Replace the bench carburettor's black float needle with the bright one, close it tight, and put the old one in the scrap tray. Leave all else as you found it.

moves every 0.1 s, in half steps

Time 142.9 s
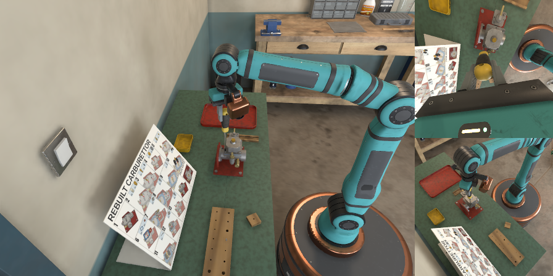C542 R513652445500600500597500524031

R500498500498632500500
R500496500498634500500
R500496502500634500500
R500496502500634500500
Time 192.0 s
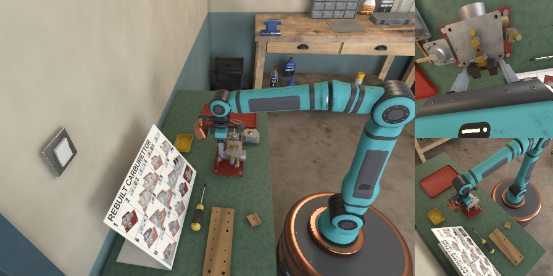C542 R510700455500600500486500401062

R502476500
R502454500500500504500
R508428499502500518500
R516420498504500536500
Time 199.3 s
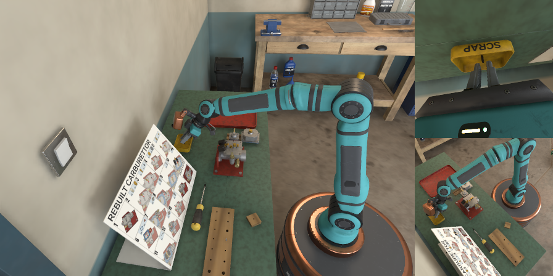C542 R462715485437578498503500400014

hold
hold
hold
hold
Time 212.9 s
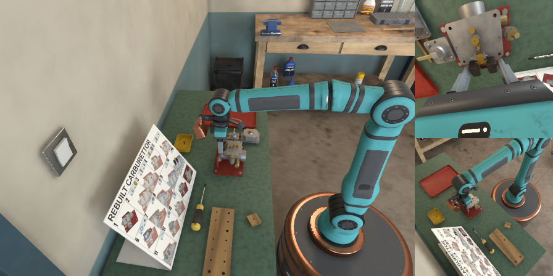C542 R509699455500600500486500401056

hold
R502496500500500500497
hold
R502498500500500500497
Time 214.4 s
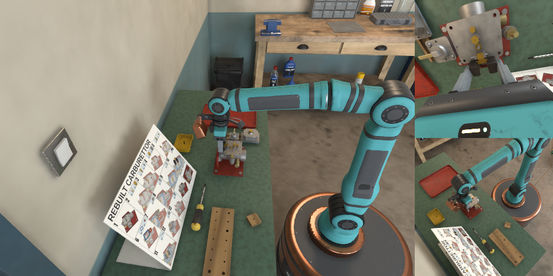C542 R509698455500600500486500401054

R504468498
R510464497
R518464496
R526466495
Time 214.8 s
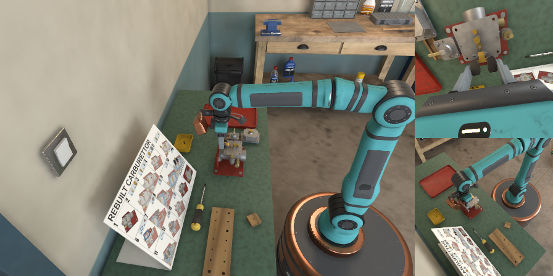C542 R511692455500600500486500401054

R532472495
R536480494
R540488494
R542498494
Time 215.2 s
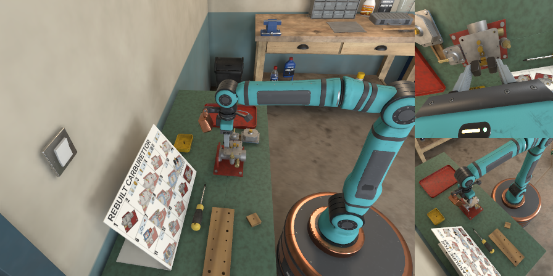C542 R516689454500600500486500401054

R540508494
R536516494
R532522495
R524526495
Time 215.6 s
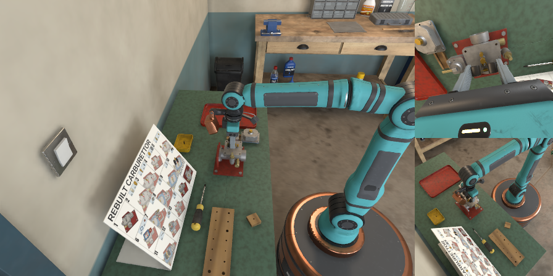C542 R522692454500600500486500401054

R518528496
R512528497
R506524499
R502516500
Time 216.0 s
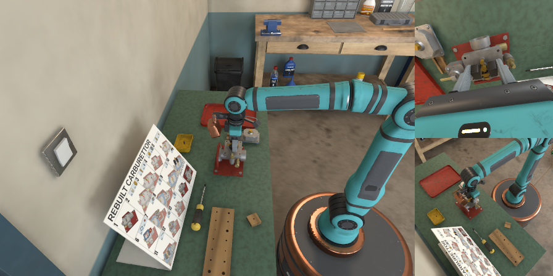C542 R524696453500600500486500401054

R500512500500500500510
R500506500500500500508
hold
hold
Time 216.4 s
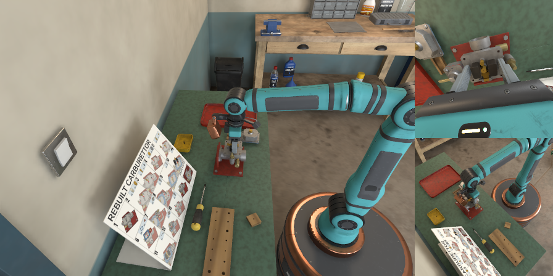C542 R524698453500600500486500401061

hold
hold
R502472500
R505444506500506500500
R522426532500540500500
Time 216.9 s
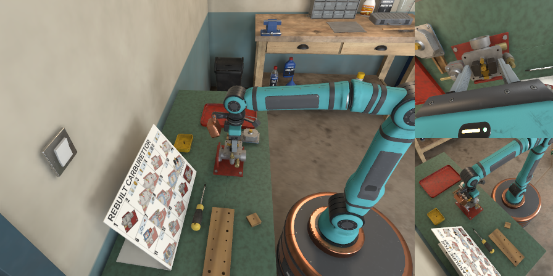C542 R524694453500600500486500401062

R541430566500580500500
R561454598500616500500
R568478613500634500518
R573512619502642500500
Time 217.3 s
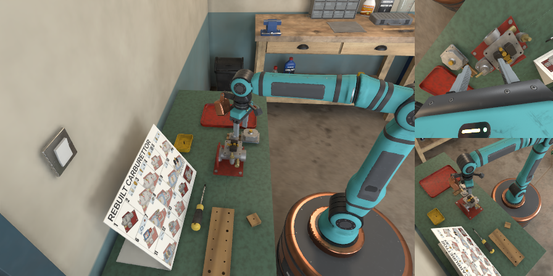C542 R532685467500600499434499425065

R573542617502644500500
R568572611502636498500
R561588596502620498500
R541584566502580498500
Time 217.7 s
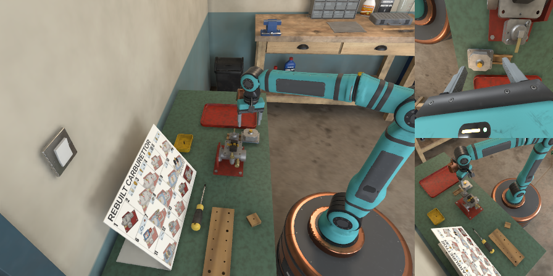C542 R544695487500600499400500498080

R524568536502542500500
R509542511502514500500
R504520502
hold
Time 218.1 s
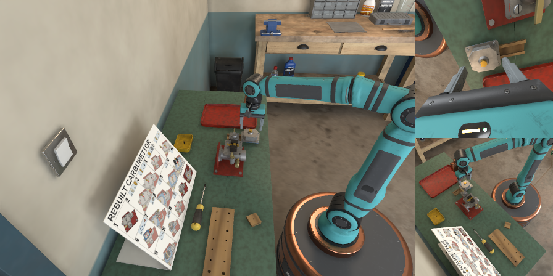C542 R547704491500600499401500517080

hold
hold
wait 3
R502512500
R502528500500502500500
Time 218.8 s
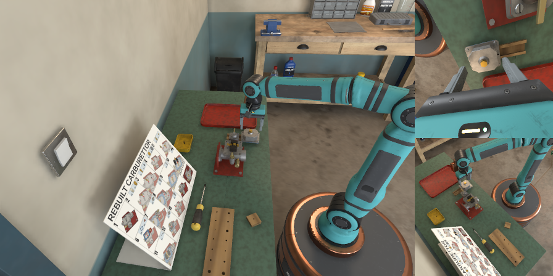C542 R547705492500600500401500517080

R502544500
R502548500
R502544500
R502536498
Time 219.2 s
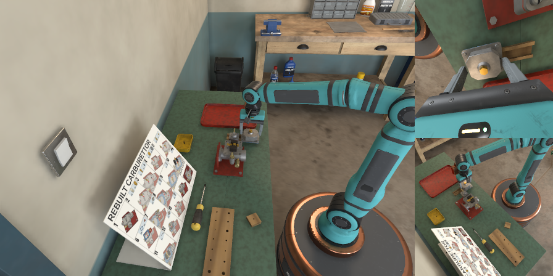C542 R547714492500600500402500518080

R502522498
R502508498500500500496
hold
hold
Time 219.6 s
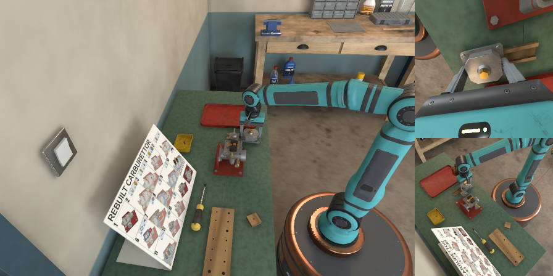C542 R547716492500600500402500518076

R500498500500500500496
hold
R500498500500500500496
hold
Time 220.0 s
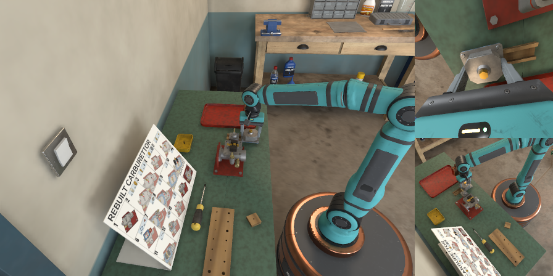C542 R547716492500600500402500518070

R502498498502500502496
hold
hold
R502498498500500500500
hold
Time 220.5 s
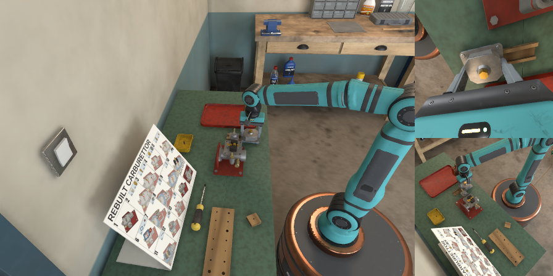C542 R547716492500600500402500518070

hold
R502474500
R500450498500498500500
R497416492500492500500
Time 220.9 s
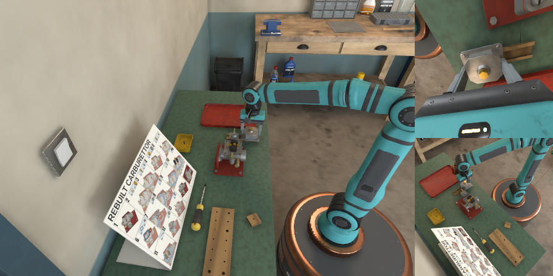C542 R547713492500600500402500517070

R490394483500480500500
R480374466500460500500
R468368449500438500500
R454386424500410500500
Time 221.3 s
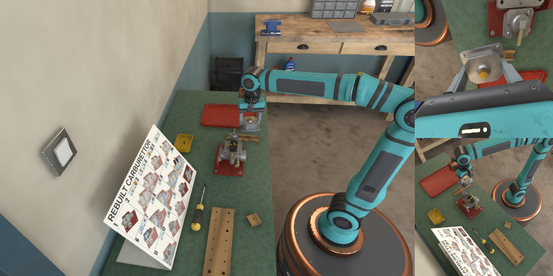C542 R543690485500600501400500491070

R442416408498388500500
R432450395498374500500
R430472391498370500500
R430486391498370500500
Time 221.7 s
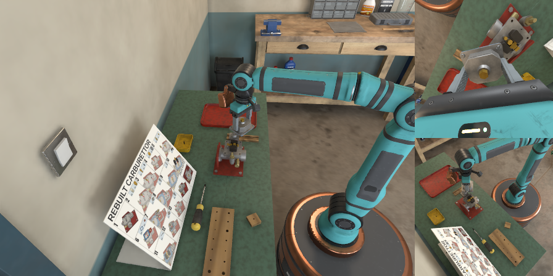C542 R531682468501600501433501426070

R435492396498376500500
R449512419498402500500
R466534445498434500500
R485548471498466502500
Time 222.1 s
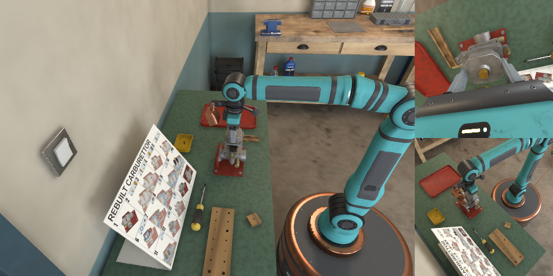C542 R522684454501600500483501401070

R495548488
R502530498
R502514500500500500500
hold
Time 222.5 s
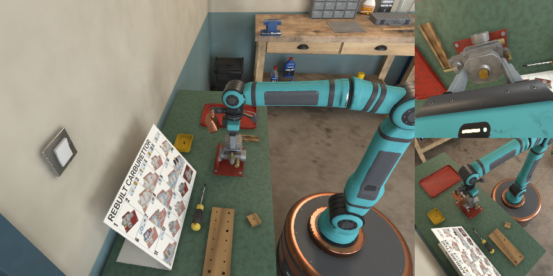C542 R522690454500600500486500401070

R502498500
hold
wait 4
R502502500
R502508500500502500500
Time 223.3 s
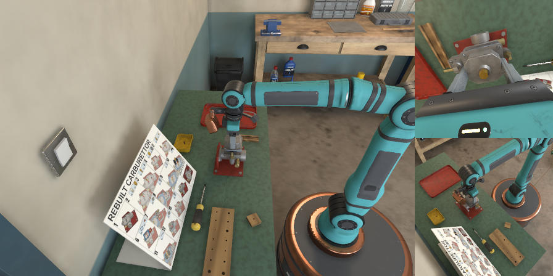C542 R522690454500600500486500401070

R502514500
R502512500
R502510500
R502506500
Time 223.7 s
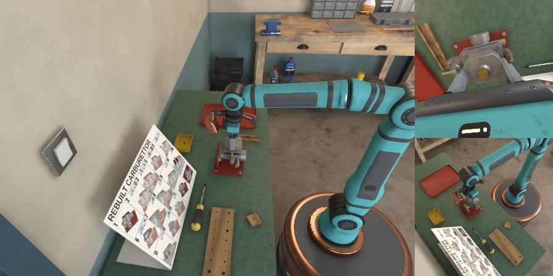C542 R522693454500600500485500401070

R502506500
hold
R502502500
R502500500
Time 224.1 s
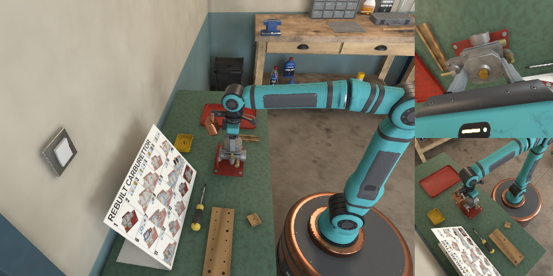C542 R522694454500600500486500401070

hold
R500498502
hold
R498496500
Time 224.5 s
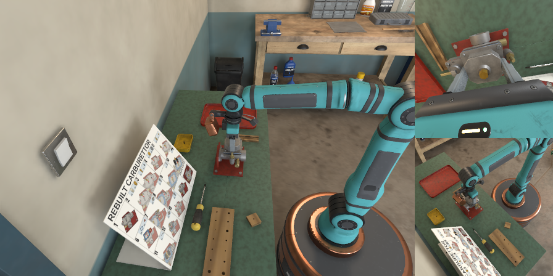C542 R522694454500600500486500401070

hold
R500496496
R501498494
R503498494
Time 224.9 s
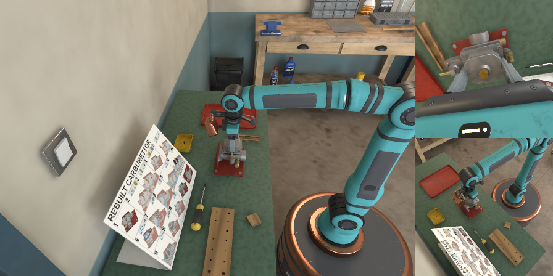C542 R521694453500600500485500401070

R506498495
R508496499
R508496501
R508496503
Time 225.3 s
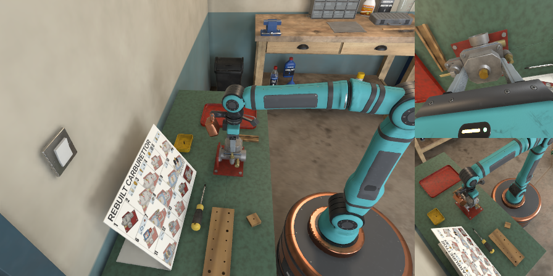C542 R522694453500600500486500401070

hold
R502496504
R503496506
R501496506
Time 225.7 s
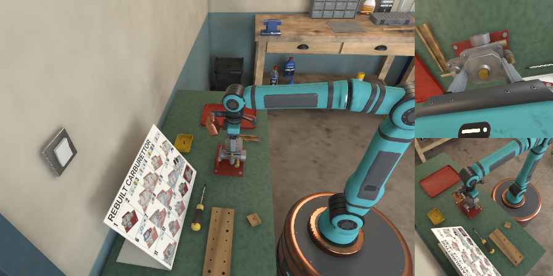C542 R522694454500600500486500401070

R498498504
R496498500
R496498498
R498496496
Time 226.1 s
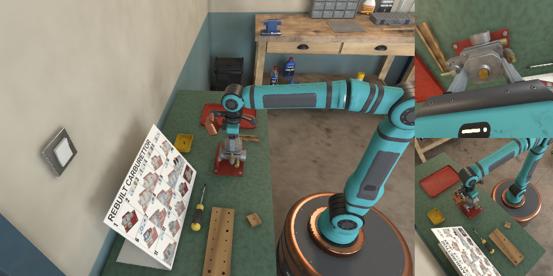C542 R522694454500600500486500401070

R502496496
R504496496
hold
R504498500
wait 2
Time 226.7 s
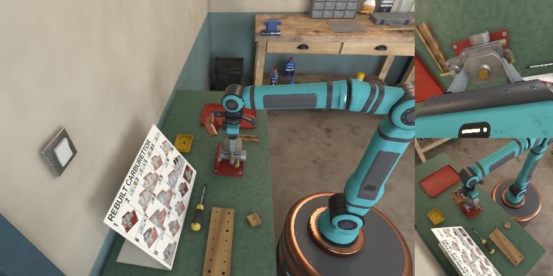C542 R522694454500600500486500401070

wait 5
R504498500
R504500500
R504502500
R502502500
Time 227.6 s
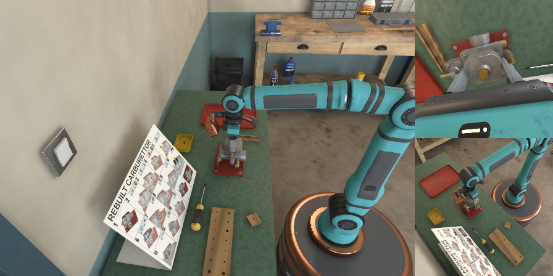C542 R522695454500600500486500401070

R500502500
hold
hold
hold
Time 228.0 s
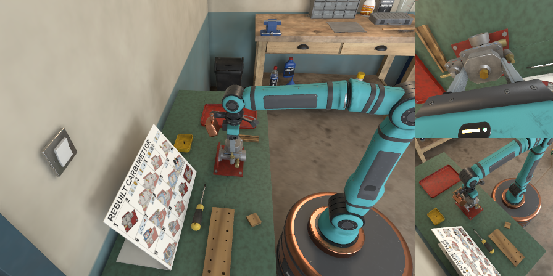C542 R522695454500600501484501401070

hold
hold
R500500500
R500498500
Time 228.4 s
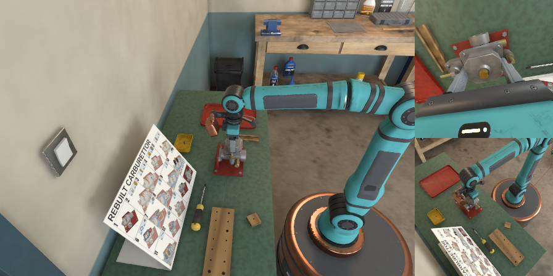C542 R522695454500600500484500401070

R502498500
hold
hold
R504498502
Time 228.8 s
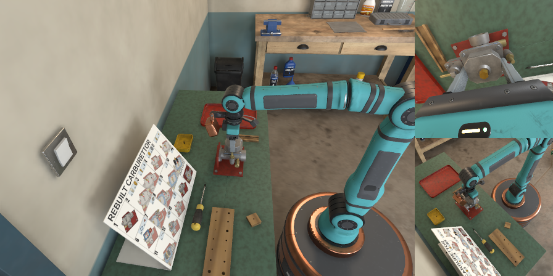C542 R522695454500600500484500401070

hold
R502498504
hold
R500498502
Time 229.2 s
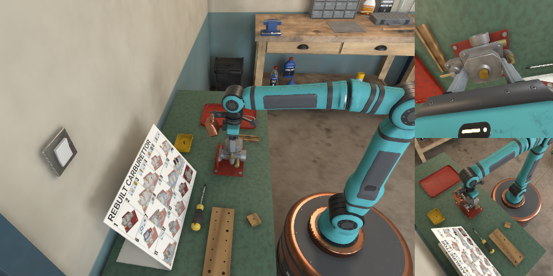C542 R522695454500600500485500401070

hold
R500498500
hold
hold
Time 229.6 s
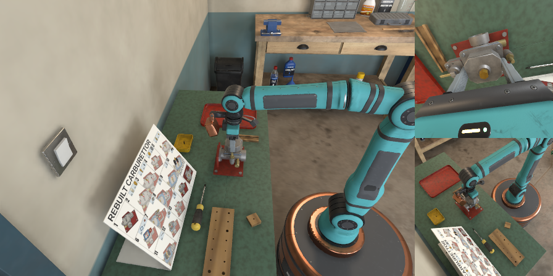C542 R522695454501600500485500401070

hold
hold
R502500502
hold
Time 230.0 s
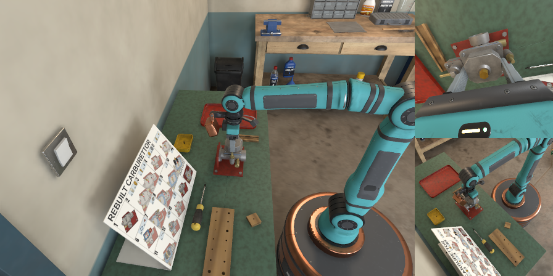C542 R522695454500600500485500401070

hold
hold
hold
hold
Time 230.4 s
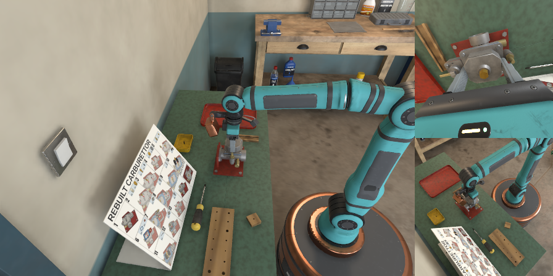C542 R522695454500600500485500401070

hold
hold
R502498500
R502498498500502500500
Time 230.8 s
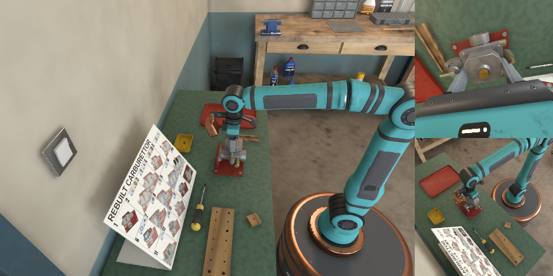C542 R522695454500600500485500401070

hold
R504498500
hold
R506498501
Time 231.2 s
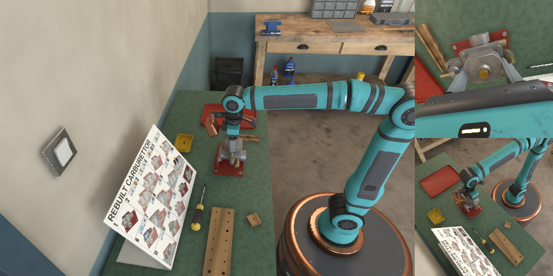C542 R522695454500600501484501401070

R504498502
R504498504
R502498504
R500498502
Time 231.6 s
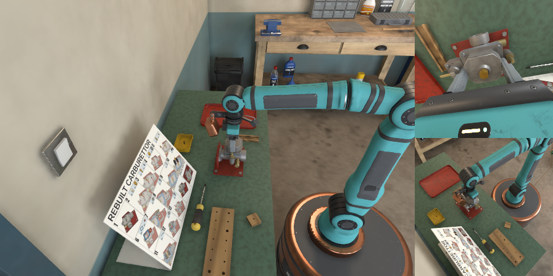C542 R522695454500600500484500401070

hold
R500498500
R500498498
R502498498
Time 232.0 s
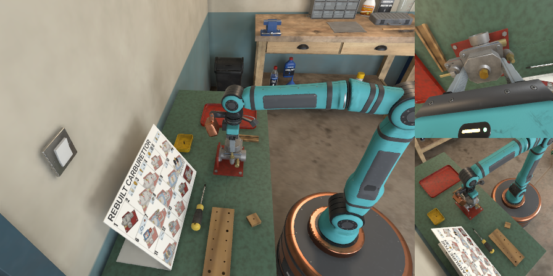C542 R522695454500600500485500401070

hold
R504498500
hold
R504500502
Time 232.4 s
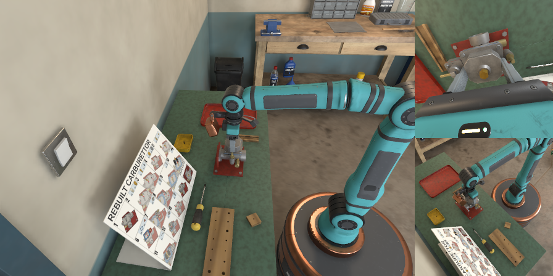C542 R522695454500600500485500401070

hold
hold
R502500500
hold
hold
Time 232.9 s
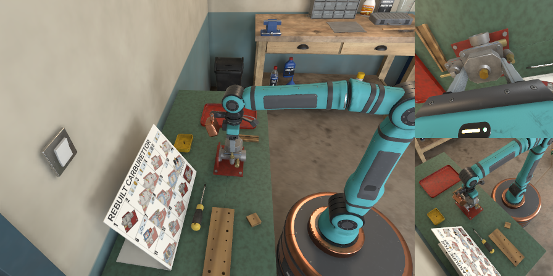C542 R522695454500600501485501401070

hold
R502498500498498500500
hold
R500498500
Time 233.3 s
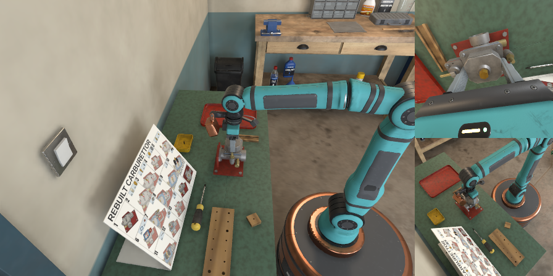C542 R522695454500600500485500401070

R500498500500498500500
hold
R502498500500496500500
R502498500
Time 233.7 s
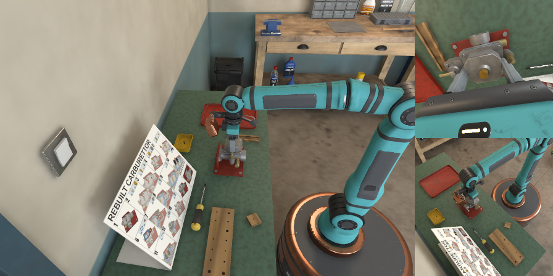C542 R522695454501600500486500401070

hold
hold
hold
R502498500
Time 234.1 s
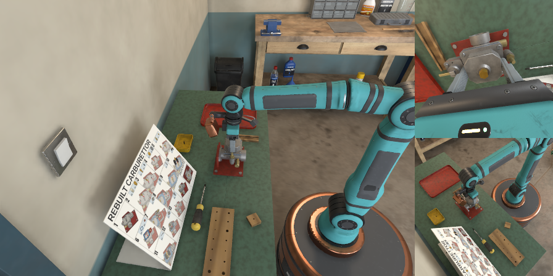C542 R522695454500600500487500401070

hold
R502498500500502502500
R502498500
hold
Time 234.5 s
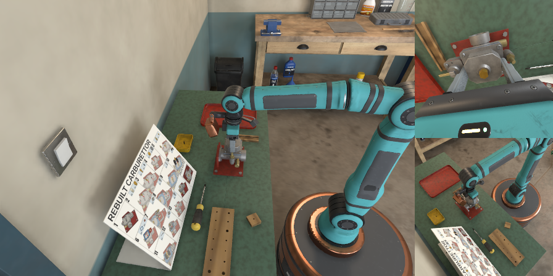C542 R522695454500600500486500401070

R502498500500500500500
hold
hold
hold
